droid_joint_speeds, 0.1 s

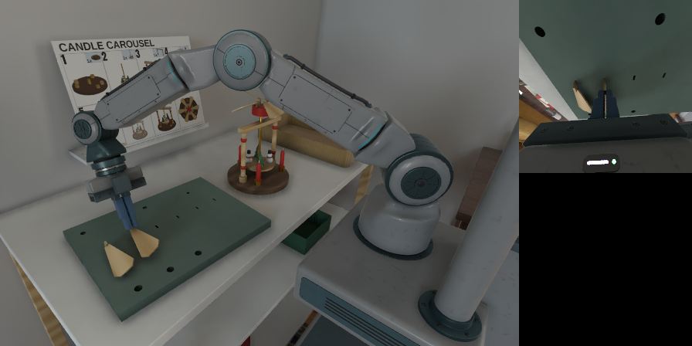R joints -28 56 4 66 11 77 33, 536 343 66, -39 4 -92, -10 -100 0, 3. Torso joints 450. Base. Camera -23 599 504, 53 -70 -48, -78 -62 4

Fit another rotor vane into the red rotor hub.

[0.10, -0.47, -0.04, 0.23, 0.12, 0.18, 0.24, 1.00, 0.000, 0.000, 0.000, 0.00]
